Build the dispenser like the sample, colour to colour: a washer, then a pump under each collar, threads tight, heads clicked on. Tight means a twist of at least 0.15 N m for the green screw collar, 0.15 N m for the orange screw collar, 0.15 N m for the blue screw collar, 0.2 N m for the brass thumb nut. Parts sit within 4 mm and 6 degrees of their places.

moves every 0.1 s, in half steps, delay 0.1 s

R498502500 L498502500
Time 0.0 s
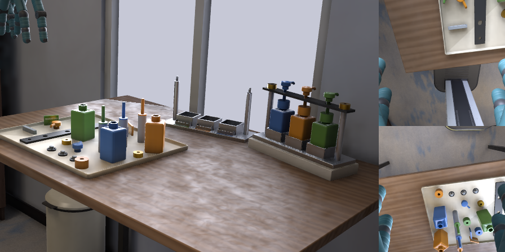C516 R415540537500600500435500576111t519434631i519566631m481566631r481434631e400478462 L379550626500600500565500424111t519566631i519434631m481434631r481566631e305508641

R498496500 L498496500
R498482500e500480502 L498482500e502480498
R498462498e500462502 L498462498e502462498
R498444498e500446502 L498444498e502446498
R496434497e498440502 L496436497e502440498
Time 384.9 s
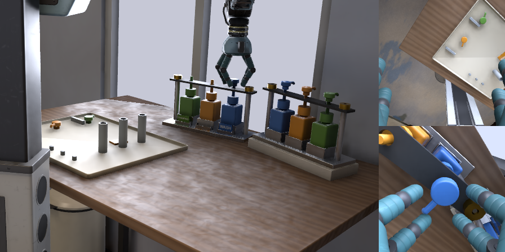C516 R540580642503600500598497518046t519471631i519534631m481524631r481476631e532498570 L384511648500600500600500492111t519566631i519434631m481434631r481566631e320468606

Ri500493500m500503500
R496496497i500494500
R492478497m500501500e502484500
R480460497
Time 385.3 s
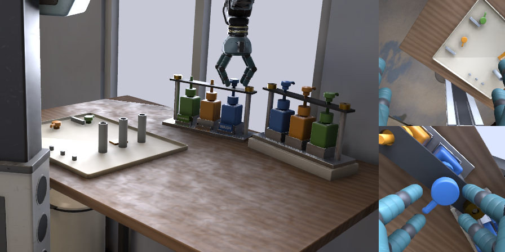C516 R540579642503600500598497518038t519473631i519528631m481526631r481473631e532498570 L384511648500600500600500492111t519566631i519434631m481434631r481566631e320468606

R442460493500498500500
R403472489500494500500
R367492485500492502500
R349506484500492502500
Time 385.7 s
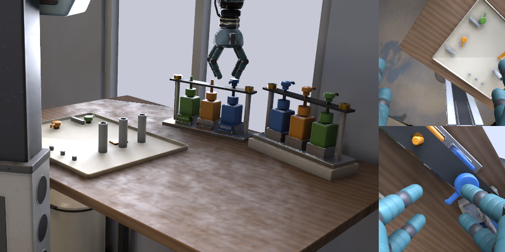C516 R528574641503600500598497521038t519473631i519527631m481527631r481473631e533495568 L384511648500600500600500492111t519566631i519434631m481434631r481566631e320468606

R341518483500492502500
R337526482500492502500
R337530482500492502500
R337534482500492502500e467510558
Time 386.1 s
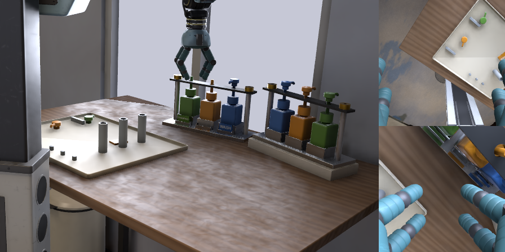C516 R503577638503600500597497525038t519473631i519527631m481527631r481473631e531497572 L384511648500600500600500492111t519566631i519434631m481434631r481566631e320468606

R339536483500492502500
R341536483500490502500
R343538483500490502500
R341540483500490502500
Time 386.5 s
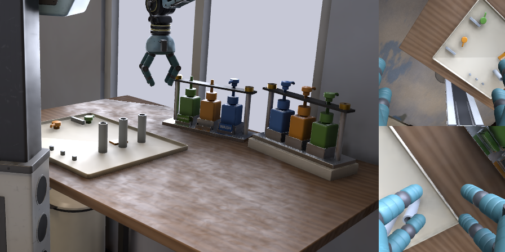C516 R478583636502600500596498530038t519473631i519527631m481527631r481473631e523499583 L384511648500600500600500492111t519566631i519434631m481434631r481566631e320468606

R341542483500492502500
R343542483502492502500
R343544483501492504500e404532568
R345546484501492504500
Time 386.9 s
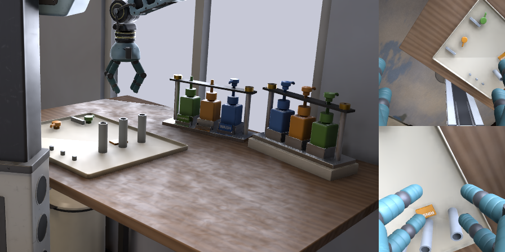C516 R453590634502600500594498534038t519473631i519527631m481527631r481473631e510505594 L383511648500600500600500492111t519566631i519434631m481434631r481566631e320468606

R345548484500492502500
R347550482500492502500
R349552482502492502500
R355554483502492502500
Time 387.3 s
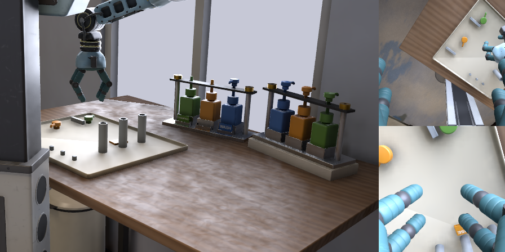C516 R428597631501600499593499538038t519473631i519527631m481527631r481473631e491512602 L383511648500600500600500492111t519566631i519434631m481434631r481566631e320468606

R379550485
R409546488502496502500
R446532494
R474518496502498502500
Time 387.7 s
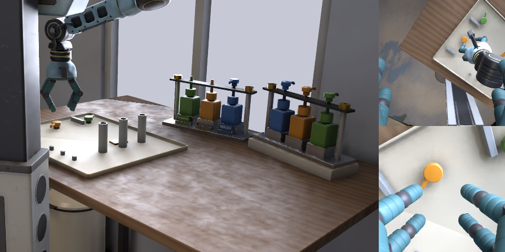C516 R411605629501600499591500540038t519473631i519527631m481527631r481473631e475518603 L383511648500600500600500492111t519566631i519434631m481434631r481566631e320468606

hold
hold
hold
hold
hold
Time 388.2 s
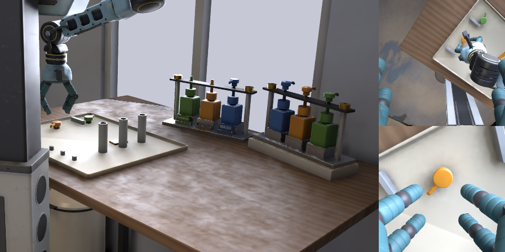C516 R410605629500600500591500541038t519473631i519527631m481527631r481473631e474518603 L383511648500600500600500492111t519566631i519434631m481434631r481566631e320469606

R502502498
R506504499
hold
hold
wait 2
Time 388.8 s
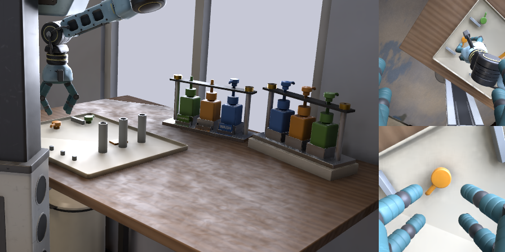C516 R411606629500600500591500541038t519473631i519527631m481527631r481473631e475518603 L383511648500600500600500492111t519566631i519434631m481434631r481566631e320469606

R501520496
R501538496500502500500
R501552496
R500554498
R500546498
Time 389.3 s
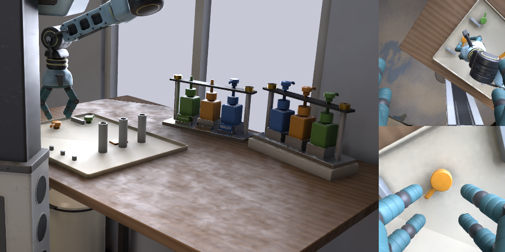C516 R411611629500600500592500540038t519473631i519527631m481527631r481473631e472522601 L383511648500600500600500492111t519566631i519434631m481434631r481566631e320469606

R500536498
R503524496
hold
hold
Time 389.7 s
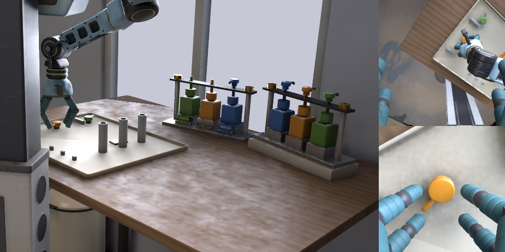C516 R411617629500600500592500540038t519473631i519527631m481527631r481473631e471524600 L383511648500600500600500492111t519566631i519434631m481434631r481566631e320469606

hold
hold
Rt500505500i500495500m500495500r500505500
R500500500
Rt500505500m500495500r500505500
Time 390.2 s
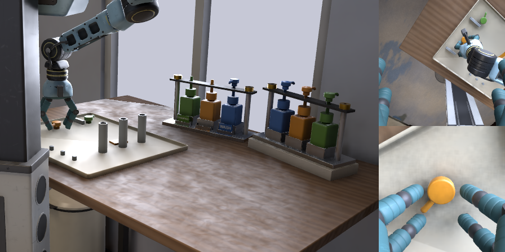C516 R411617629500600500592500540031t519476631i519524631m481524631r481476631e471524600 L383511648500600500600500492111t519566631i519434631m481434631r481566631e320469606

Rt500505500i500496500m500495500r500505500
Rt500505500i500496500m500495500r500505500
Rt500505500i500496500m500495500r500505500
Rt499500500i500501500m500495500r500505500
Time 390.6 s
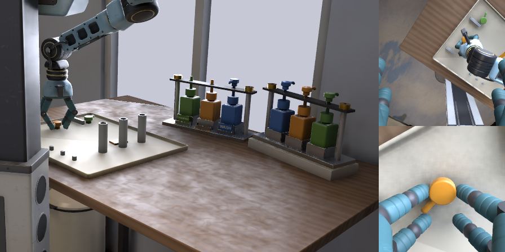C516 R411617629500600500592500540024t519481631i519521631m481518631r481482631e470524600 L383511648500600500600500492111t519566631i519434631m481434631r481566631e320469606

Rt500499500m500495500r500505500
Rm500495500r500505500
Rm500495500r500505500
Rm500495500r500505500
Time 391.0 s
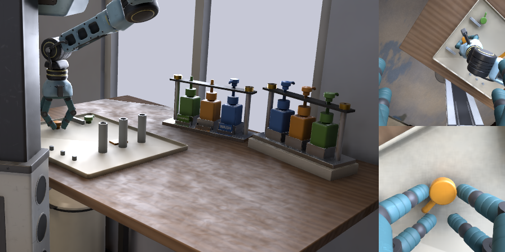C516 R411617629500600500592500540026t519480631i519522631m481513631r481487631e470524600 L383511648500600500600500492111t519566631i519434631m481434631r481566631e320469606

Rm500495500r500505500
Rm500495500r500505500
Rm500495500r500505500
Rt500502500i500498500m500499500r500501500
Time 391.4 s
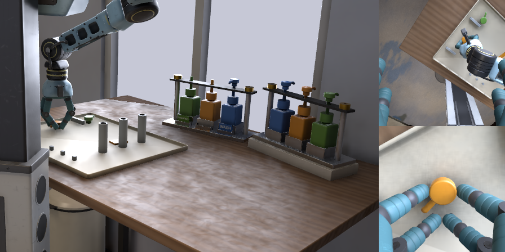C516 R411617629500600500592500540026t519480631i519522631m481507631r481493631e470524600 L383511648500600500600500492111t519566631i519434631m481434631r481566631e320469606

Rt500506498i500492498m500493497r500506497
Rt500505500i500495500m500497500r500503500
Rt500503499i500496499m500495498r500505498
Rt500506498i500490497m500490495r500510495
Rt500510496i500483494m500484491r500516491
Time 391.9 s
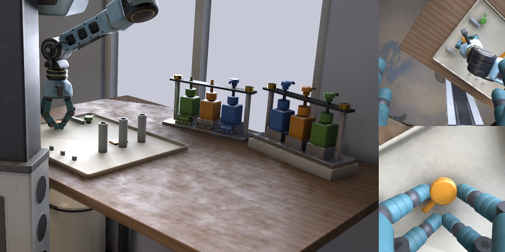C516 R411617629500600500592500540023t519482631i519521631m481506631r481494631e470524600 L383511648500600500600500492111t519566631i519434631m481434631r481566631e320469606

R510492500t500510496
R526472502t500510496i500483494m500484492r500516492
R555450509500504500500
R589436514500506500500
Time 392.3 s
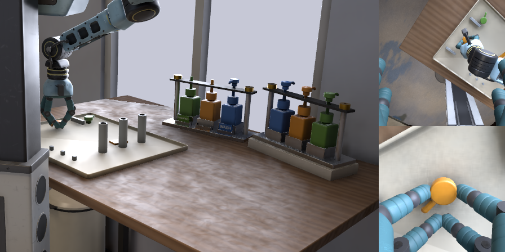C516 R412615630500600500592500540021t519483630i519521631m481505631r481495631e475522601 L383511648500600500600500492111t519566631i519434631m481434631r481566631e320469606

R619430519500508500500
R636428521500508500500
R645428521500510500500
R647430521498510500500
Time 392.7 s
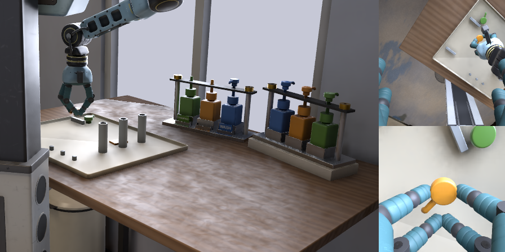C516 R430603633500600501593500537021t519483630i519521631m481505631r481495631e494513601 L383511648500600500600500492111t519566631i519434631m481434631r481566631e320469606

R648432521498510500500
R648434523498510498500
R648434523498510498500
R648436523498510498500
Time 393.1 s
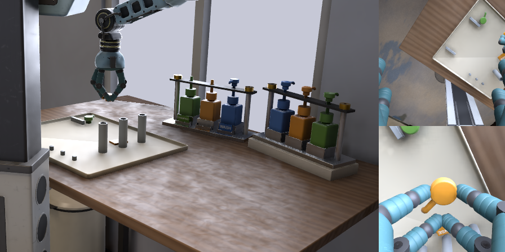C516 R453593637500600501595500531021t519483630i519521631m481505631r481495631e511505593 L383511648500600500600500492111t519566631i519434631m481434631r481566631e320469606

R648438523498510500500
R650440524500510500500
R650440524500510500500e555464444
R648440523500510498500e547466447
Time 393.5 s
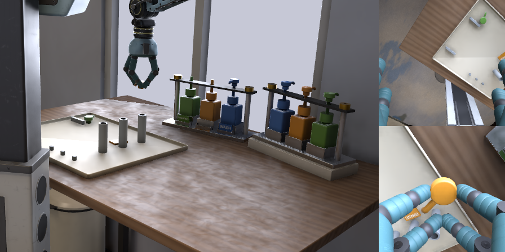C516 R477582641499600500597501526021t519483630i519521631m481505631r481495631e523500583 L384511648500600500600500492111t519566631i519434631m481434631r481566631e320469606

R648440523500510498500e538468453
R648444521498510498500e528472464
R648446523500510498500e521480471
R648448523500510498500
